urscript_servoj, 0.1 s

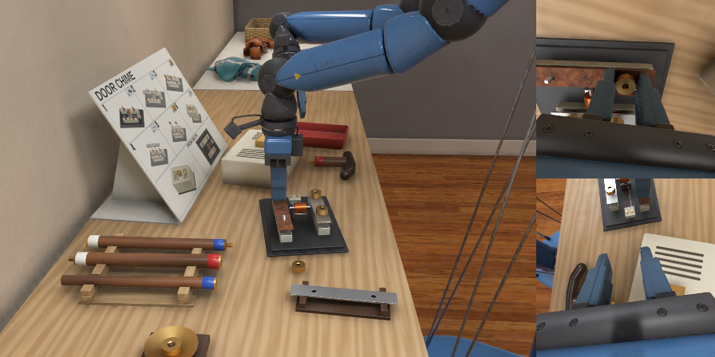R joints 22 18 69 41 -106 68, 496 -233 157, -6 70 -71, 100 9 0, 36. L joints -29 33 39 0 -72 -154, 529 -36 58, -1 0 -100, -6 -100 0, 28. Torso joints 840. Base. Camera 545 879 509, 1 -91 -42, -100 0 -1
servoj([0.3866, 0.3153, 1.1979, 0.7154, -1.8517, 1.1810]) # right
rq_move(156) # right
servoj([-0.5101, 0.5694, 0.6741, 0.0008, -1.2489, -2.6949]) # left
rq_move(179) # left
set_torso([0.840])
set_base([0.000, 0.000, 0.0000])

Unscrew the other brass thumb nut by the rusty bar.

servoj([-0.5098, 0.5720, 0.6682, 0.0010, -1.2455, -2.6934]) # left
rq_move(255) # left
set_base([0.000, 0.000, 0.0001])
